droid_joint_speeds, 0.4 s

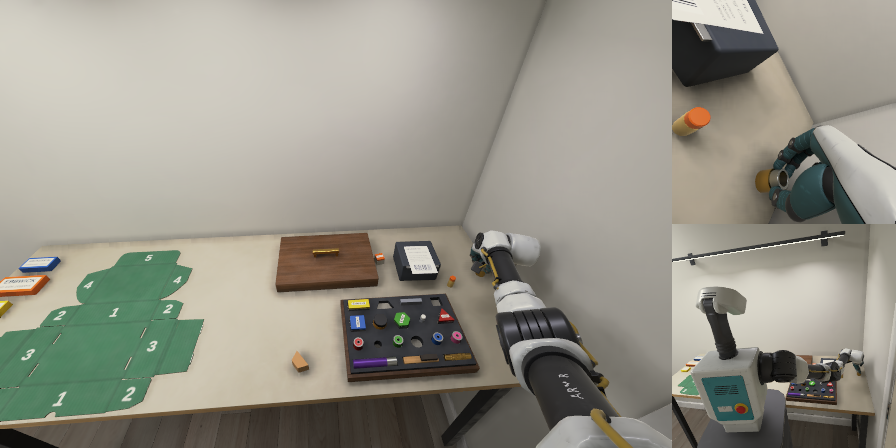R joints 40 36 37 32 -42 -38, 539 -633 37, 1 -34 -94, 100 2 0, 17, tips 15 31 124, 24 64 125, 6 63 125, -10 40 60, -21 40 55. Torso joints 442. Base. Camera 75 -27 706, 75 -19 -63, -25 -97 0

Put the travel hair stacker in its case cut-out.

[-0.27, 0.15, 0.69, -0.02, -0.40, 0.36, 0.98, 0.000, -0.002, 0.001, 0.000, 0.000, 0.000, 0.000, 0.000, 0.000, 0.000, 0.002, -0.006, -0.002, 0.002, -0.008, 0.000, 0.000, 0.000, 0.000]
